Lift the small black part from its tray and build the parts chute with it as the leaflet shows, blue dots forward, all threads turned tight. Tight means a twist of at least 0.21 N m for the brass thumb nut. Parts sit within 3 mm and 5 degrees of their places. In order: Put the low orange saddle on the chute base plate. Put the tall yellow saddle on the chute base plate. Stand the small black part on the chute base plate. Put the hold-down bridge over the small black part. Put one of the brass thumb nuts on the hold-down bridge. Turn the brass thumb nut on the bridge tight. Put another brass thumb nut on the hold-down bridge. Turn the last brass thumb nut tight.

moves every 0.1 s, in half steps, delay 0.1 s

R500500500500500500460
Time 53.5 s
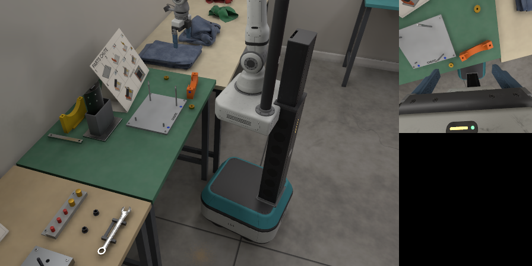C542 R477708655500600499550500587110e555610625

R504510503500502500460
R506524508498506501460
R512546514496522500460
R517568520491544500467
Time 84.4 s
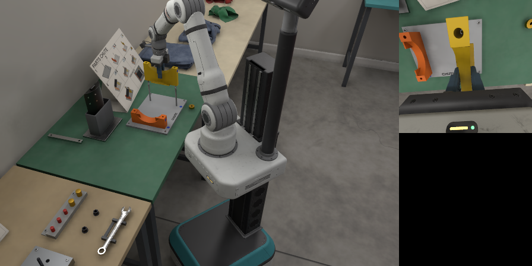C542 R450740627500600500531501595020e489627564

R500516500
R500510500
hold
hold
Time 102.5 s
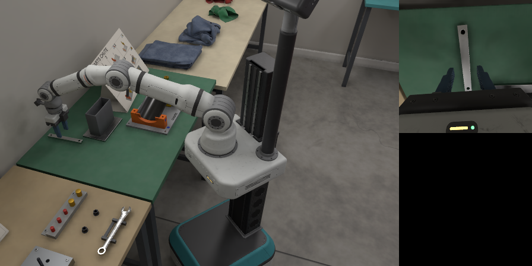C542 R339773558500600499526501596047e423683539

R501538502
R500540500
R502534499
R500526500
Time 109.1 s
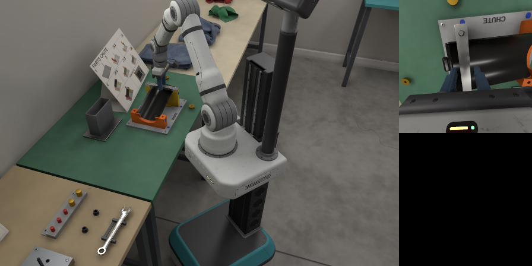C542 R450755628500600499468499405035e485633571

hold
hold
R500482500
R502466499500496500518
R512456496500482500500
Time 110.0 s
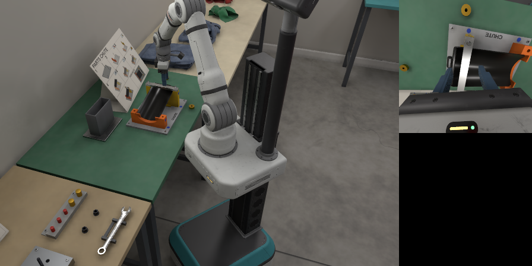C542 R458744624499600500508500400053e492625563

R565480482499410498500
R565490482499410498500
R566500483500410500500
R563512487500410500500
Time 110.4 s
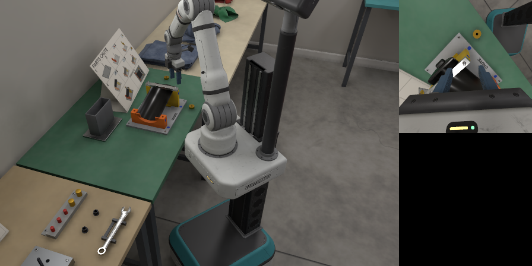C542 R472742620499600500568500426053e499621558

R558522490499410498500
R551532494499408498500
R546542496500408500500
R538550498500410500500
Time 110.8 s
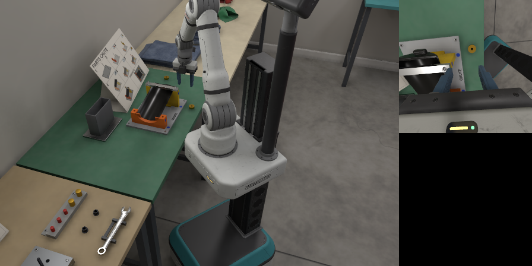C542 R482747619500600499597500476053e502620559

R530554500500410500500
R518558504500410500500
R514560504502410499500
R507558505502410499500
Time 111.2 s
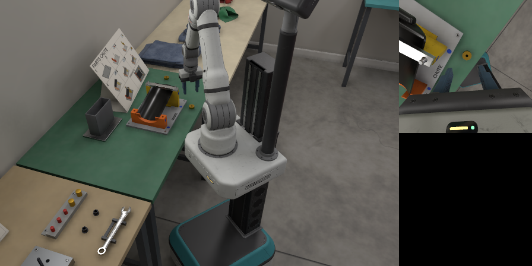C542 R488760619499600499588501547053e503626569

R503556505500414500500
R498550505500430500500
R497542504500450500500
R496524500502474499500
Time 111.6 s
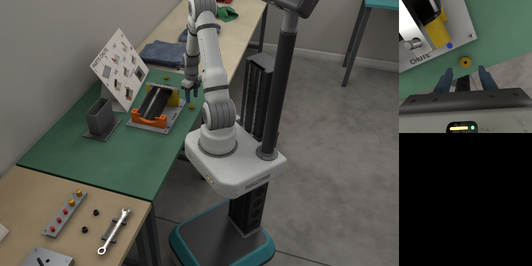C542 R488771620500600499553501585053e501632577

hold
R499500498500498500500
hold
hold
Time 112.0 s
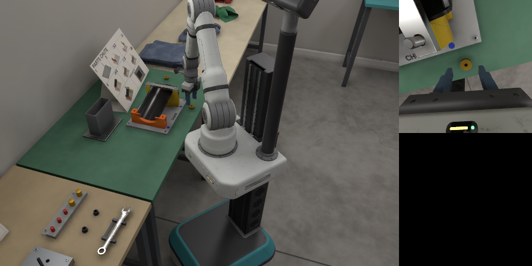C542 R488772620500600499549501587053e500633578

R501512502
R501526502
R501536502
R500540500
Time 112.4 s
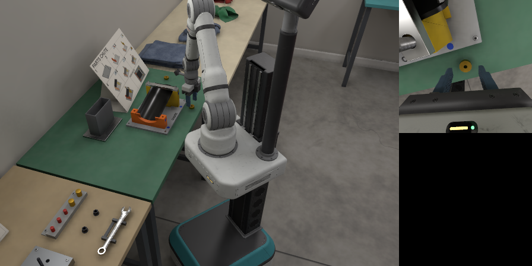C542 R488777621500600499550501587053e499636581

R499534498
R500526500
R500514500
hold
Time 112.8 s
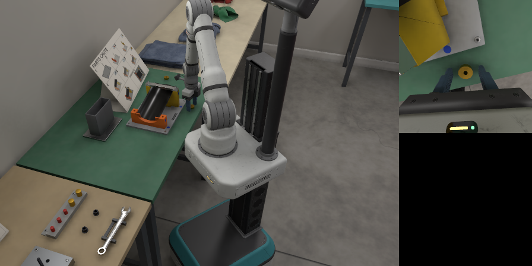C542 R488783620500600499550501587053e498639585

hold
R500500500500500500460
R500500500500500500460
R500500500500500500460
R500498500500500500460
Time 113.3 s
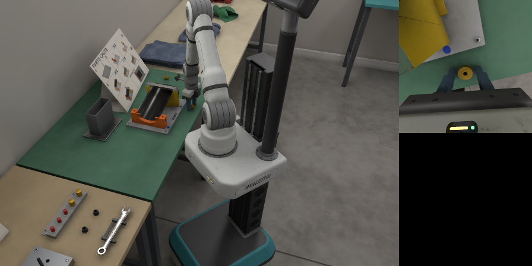C542 R488783620500600499550501587035e498640585

R500498500500500500465
hold
hold
hold
R500484500
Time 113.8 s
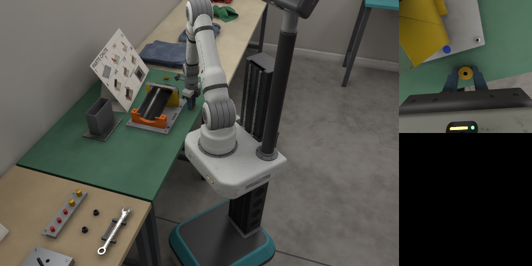C542 R488783620500600499550501587029e498639585

R500464500500494500500
R497446499500470500500
R493436499500442500500
R491430500500426500500
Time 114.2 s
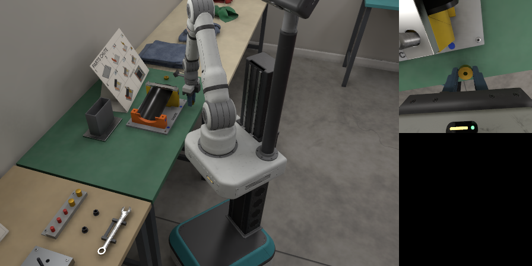C542 R487773621500600499530501595029e500633578

R491428500500420500500
R489426501500418500500
R485428501500418500500
R480432501500418500500
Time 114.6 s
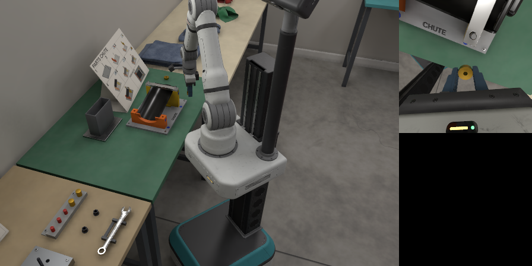C542 R485757621500600500471500596029e502625567

R478438500500418500500
R473446501500418500500
R469456501500418500500
R463468503500418500500
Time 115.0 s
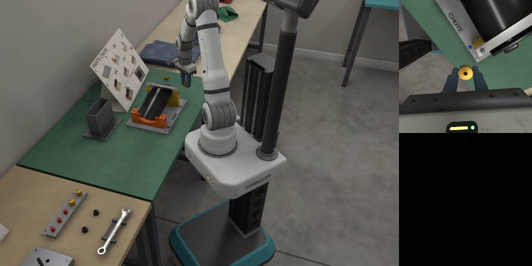C542 R480747621500600500427500568029e502622561

R461480503498418501500
R461492503498418501500
R462502502500420500500
R469512501500434500500
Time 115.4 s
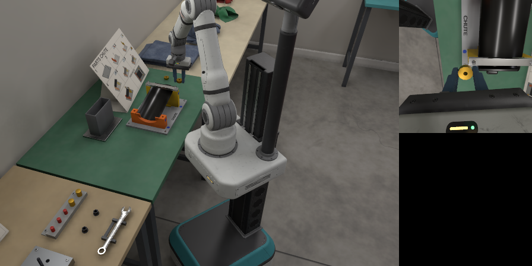C542 R471743621500600499400500508029e498622560

R476518501501452502500
R488514502501476502500
R496504500500492500500
hold
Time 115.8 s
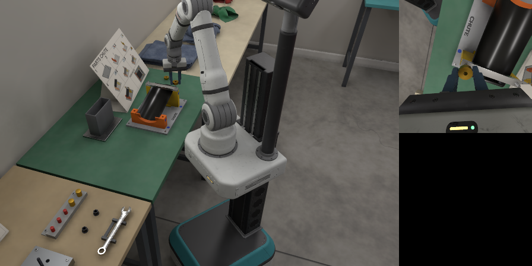C542 R468746622500600499401500485029e496623562

hold
R500506500
R500512500
R500516500
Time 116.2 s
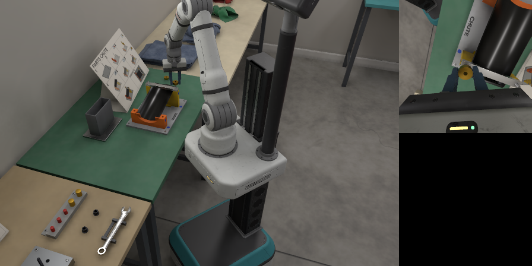C542 R468747622500600499401500485029e496624563

R500516500
R500518500
R500516500
R500510500
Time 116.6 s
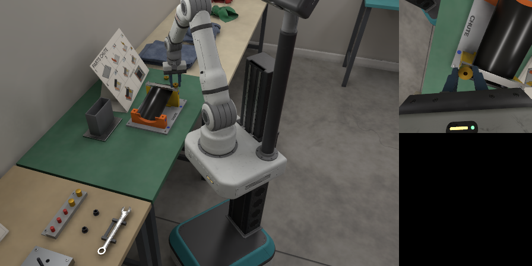C542 R468751622500600499401500485029e495625565

hold
hold
R500502500500550500500
R500502500500600500500
R500502500500622500500
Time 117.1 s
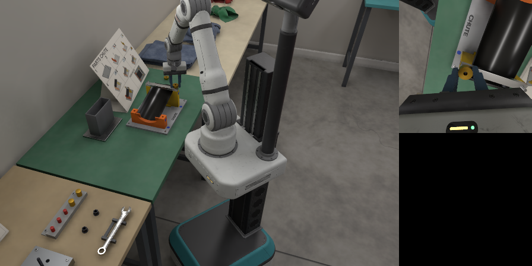C542 R468751622500600499400500509029e495625565

R500504500500624500500
R500504500500624500500
R500504500500624500500
R500504500500624500500
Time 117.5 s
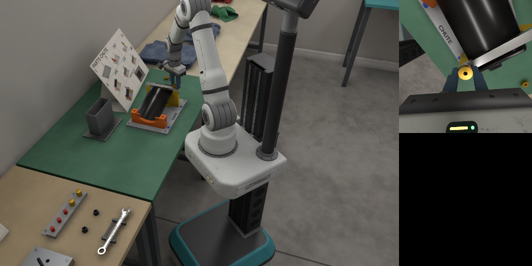C542 R468751622500600499444500583029e495625565

R500504500500624500500
R500504500500624500500
R500504500500624500500
R500504500500624500500
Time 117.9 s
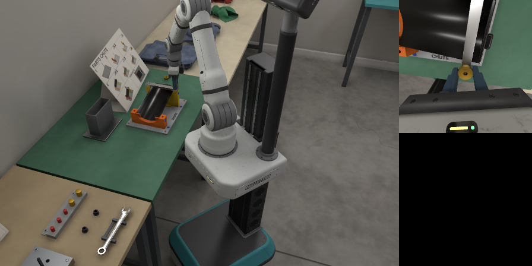C542 R468751622500600500530500595029e495625565

R500504500500624500500
R500504500500626500500
R500504500498626501500
R500504500498624501500
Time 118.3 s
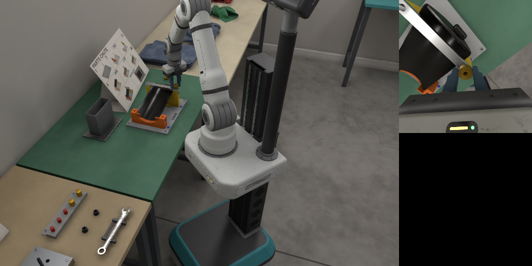C542 R468751622500600500593500536029e495625565

R500502500500624500500
R500502500500624500500
R500502500500624500500
R500502500500624500500
